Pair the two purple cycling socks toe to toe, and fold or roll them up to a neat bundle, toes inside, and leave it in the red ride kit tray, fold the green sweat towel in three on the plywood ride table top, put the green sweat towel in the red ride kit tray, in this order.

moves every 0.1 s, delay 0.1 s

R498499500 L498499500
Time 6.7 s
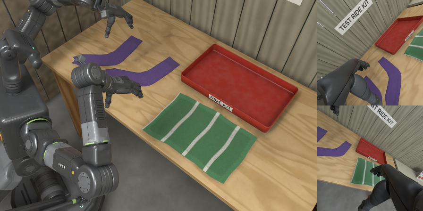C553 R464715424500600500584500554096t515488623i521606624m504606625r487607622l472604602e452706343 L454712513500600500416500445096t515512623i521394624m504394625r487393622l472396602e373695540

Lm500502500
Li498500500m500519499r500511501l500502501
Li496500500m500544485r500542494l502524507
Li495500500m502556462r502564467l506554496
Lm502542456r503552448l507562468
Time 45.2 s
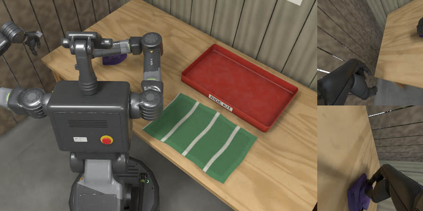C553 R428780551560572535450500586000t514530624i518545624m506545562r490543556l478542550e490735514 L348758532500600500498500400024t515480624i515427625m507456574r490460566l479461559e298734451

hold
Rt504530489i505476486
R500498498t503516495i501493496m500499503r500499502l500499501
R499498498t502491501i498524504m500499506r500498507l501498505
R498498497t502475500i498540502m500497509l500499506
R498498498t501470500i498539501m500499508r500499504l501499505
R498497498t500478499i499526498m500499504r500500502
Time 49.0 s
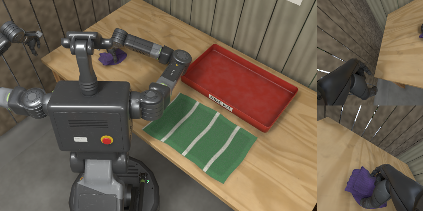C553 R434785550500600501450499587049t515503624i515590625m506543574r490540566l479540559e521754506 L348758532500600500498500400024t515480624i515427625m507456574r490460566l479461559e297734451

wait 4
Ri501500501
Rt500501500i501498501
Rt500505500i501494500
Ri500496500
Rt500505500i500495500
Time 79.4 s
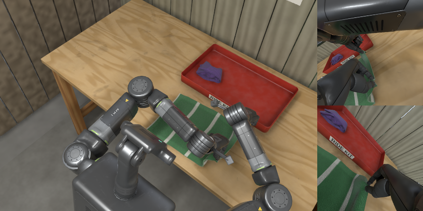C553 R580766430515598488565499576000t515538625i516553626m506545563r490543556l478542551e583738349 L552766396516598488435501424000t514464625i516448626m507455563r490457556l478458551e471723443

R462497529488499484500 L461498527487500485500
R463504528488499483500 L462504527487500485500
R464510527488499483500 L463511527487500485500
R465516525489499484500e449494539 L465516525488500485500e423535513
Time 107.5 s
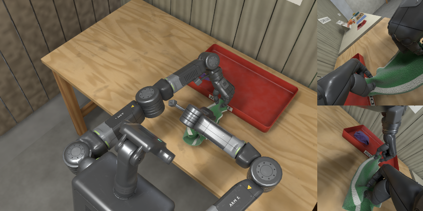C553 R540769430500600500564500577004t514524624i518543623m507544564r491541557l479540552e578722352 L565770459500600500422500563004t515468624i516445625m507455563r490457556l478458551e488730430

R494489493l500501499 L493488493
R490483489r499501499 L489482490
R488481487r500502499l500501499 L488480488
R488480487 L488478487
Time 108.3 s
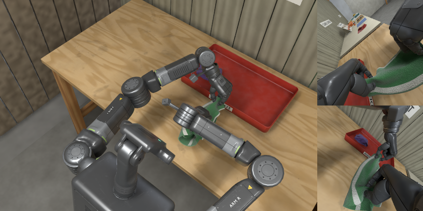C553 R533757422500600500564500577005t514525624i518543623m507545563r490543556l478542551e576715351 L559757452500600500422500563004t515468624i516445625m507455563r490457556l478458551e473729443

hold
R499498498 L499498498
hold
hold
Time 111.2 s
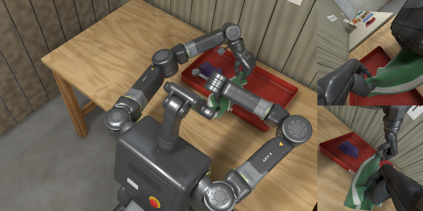C553 R562755456500600500564500577005t514525624i518543623m507545563r490543556l478542551e607713386 L589755485500600500422500563004t515468624i516445625m507455563r490457556l478458551e502728479

hold
hold
hold
hold
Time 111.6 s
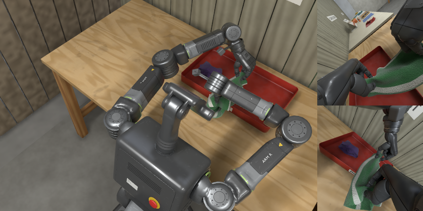C553 R563756457500600500564500577005t514525624i518543623m507545563r490543556l478542551e607714386 L589756486500600500422500563004t515468624i516445625m507455563r490457556l478458551e503728479

hold
hold
hold
R507500498500492500500 L498500503500493500500
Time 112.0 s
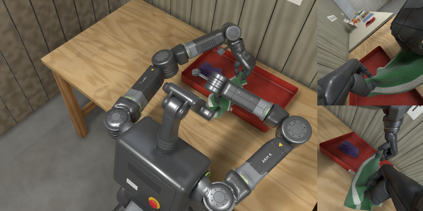C553 R563755457500600500564500577005t514525624i518543623m507545563r490543556l478542551e607714386 L589755486500600500422500563004t515468624i516445625m507455563r490457556l478458551e503728479

R516500497500484500500 L497500508500484500500
R524500497500477500500 L496501513500477500500
R528500497501473500500 L496500514500473500500
R530500498501471501500 L495500514500471500500
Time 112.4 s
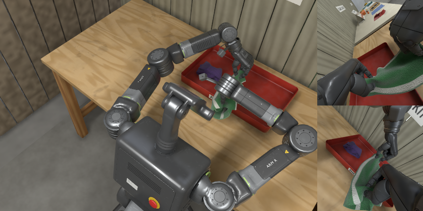C553 R571756456500600500541500591004t514525624i518544623m507545563r490543556l478542551e615719376 L588756490500600500408500540003t513468624i516445625m507455563r490457556l478458551e496729483

R532500499500470501500 L494499513500471500500e477496509
R532500501500470500500 L493499510500471499500i506530484e479493509
R532499502500470500500 L492499508500470499500
R531500504501471500500e507515486 L492501505500470500500
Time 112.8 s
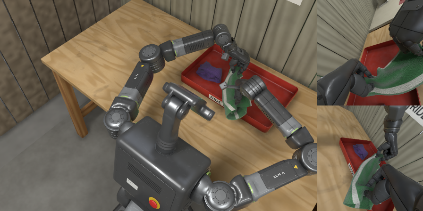C553 R582756456500600500507500600004t514526624i518544623m507545563r490543556l478542551e620724367 L586756495500600500400500506003t510468624i517446625m507455563r490457556l478458551e489728486

R532500506501471500500 L493500504500471500500t509468487
R532502508501471499500 L493501501500471500500i505530484
R531504509500470499500 L493503499500471500500
R530506511500470499500 L494505496500470500500
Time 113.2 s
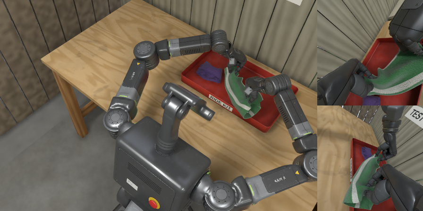C553 R596757459500600500464500593004t514526624i518544623m507545563r490543556l478542551e622731365 L583757496500600500408500462002t507468623i518448625m507455563r490457556l478458551e483724487

R530508512500470500500 L495508495500470500500t511467487i505529484
R529513514500470499500 L497512492500471500500e510492495
R527519514501471499500 L497519491500472500500
R521526510501478499500 L497527493500478500500i505528484
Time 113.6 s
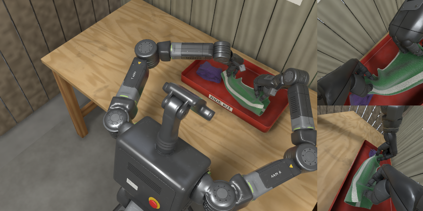C553 R608763465500600500430500572004t515526624i518544623m507545563r490543556l478542551e617735377 L582763494500600500429500429001t504468623i518450625m507455563r490457556l478458551e485721486

R514533505500486500500 L497532496500486500500
R507533501500493499500 L497533498
R502530499 L498530499i505528485
R500523498e501510498 L498524500
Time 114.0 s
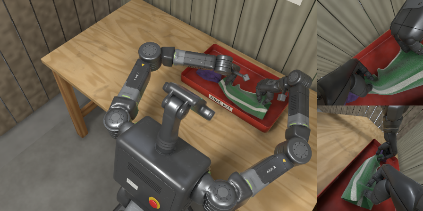C553 R612776466500600500422500562004t515526624i518544623m507545563r490543556l478542551e614741381 L581776493500600500439500421000t503468623i518450625m507455563r490457556l478458551e487727486

R500516499 L498517500t514467487
R500508499 L498509500t514465487i505528484
hold
hold
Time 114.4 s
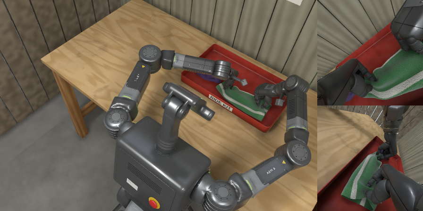C553 R612780466500600500422500562004t515526624i518544623m507545563r490543556l478542551e615743380 L581780493500600500439500421000t503469623i518451625m507455563r490457556l478458551e487729487

Li505528484
Li505529484
R500500499500500500500t503527491i504480488m500500501r500500501l500500501 Lt514470490i504522488m500500501r500500501l500500501
R501500498t501508498i500504500m500499505r500498503 Lt511497502i499493502m500501505r500502503l500500503
R501500497t500486501i497535504m500499509r500499505l501498505 Lt512526503i498463504m500502508r500501505l501502506
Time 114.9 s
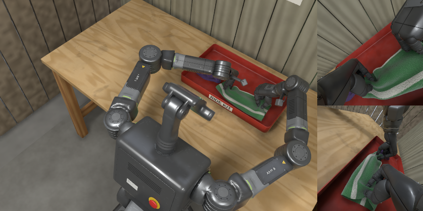C553 R612780466500600500422500562004t515526624i518546623m507545564r490542557l478542551e615743380 L581780493500600500439500421002t503469624i518451625m507455564r490458557l478458552e487729487

R502499497t500477501i497540503m500500508r500498506l501497507 Lt511537501i498450501m500500506r500502505l501502507
R501499497t500473500i498537500m500500506 L499499500t510542496i499452496m500500506r500501504
R501499498t500486499i499527496r500500502l500499504 L499500500500500500500t503525495i500465491m500500505r500500502l501501503
R501500497t500496499i500510498m500499502r500500502 L499500500t501509497i500488496r500500502l500500501
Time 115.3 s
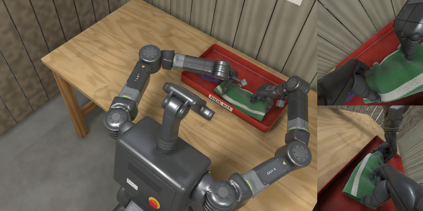C553 R613781465500600500422500562049t515502625i515589625m507544573r490541563l479539558e615743379 L581781493500600500439500421069t516510624i516398625m507456573r490459563l479461559e487729487

R501501497i500502500r500500502 L498501500t499500500i500498499r500500502l500500501
R501501497i500497501r500499503 L498501500r500500502l500500501
R501501498r500500502 L499501499r500500502
R501500498 L499501499
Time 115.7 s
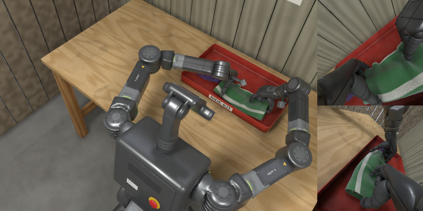C553 R614782465500600500422500562049t515503624i515591625m507543574r490540566l478539559e615744379 L581782493500600500439500421068t515511623i516400625m507457575r490459565l479461560e486730487

R502501497i500499500
R502501497 L499501500
R501501497
R501500497 L499500500
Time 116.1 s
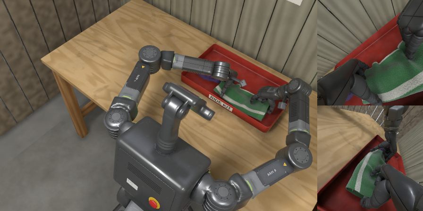C553 R615782464500600500422500562049t515503624i515591625m507543574r490541566l478539559e616744378 L581782493500600500439500421067t515511624i516400625m507457575r490459566l479461560e486730487

hold
Ri500498500
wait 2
R499491500i501498501 L501491502e502493499
R499481500 L502481503
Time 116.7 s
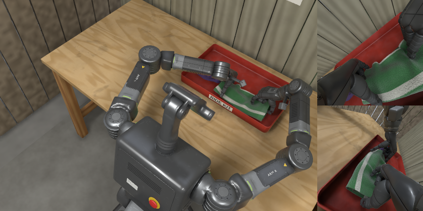C553 R615782463500600500422500562049t515503624i515590625m507543574r490541566l478539559e616744378 L580782493500600500439500421068t515511624i516400625m507457575r490459566l479461560e486730487

R499468499 L502468503
R498461498i500501500 L500461501
R498455496e498474504 L497455499
R496455492 L492455496
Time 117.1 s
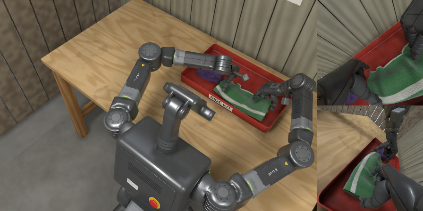C553 R615772463500600500422500562048t515503624i516589626m507543574r490541566l478539559e616740379 L581772495500600500439500421067t515511624i516400625m507457575r490459566l479461560e487725486

R494458481 L482458490
R489465469 L470465484e477482503
R486472460 L461472479e471483504
R485476455 L456476477
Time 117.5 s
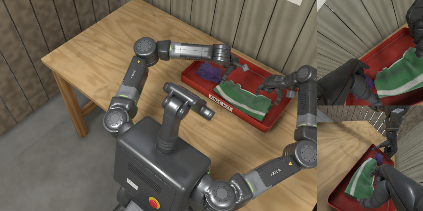C553 R613755455500600500422500562049t515503624i515590626m507543574r490541566l478539559e620732370 L573755490500600500439500421067t515511624i516400625m507457575r490459566l479461560e478715487

R485480454 L455480476
R485482457 L457482478
R487486464 L464486481
R490489473 L473489486
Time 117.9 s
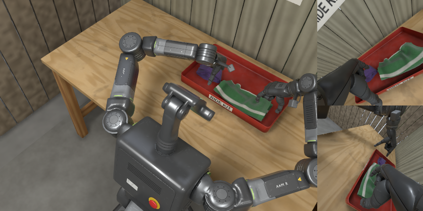C553 R607748438500600501422500562049t515503624i515590626m507543574r490541566l478539559e625732355 L557747482500600501439501421067t515511624i516400625m507457575r490459566l479461560e466712488

R495494485 L485494492
hold
hold
hold
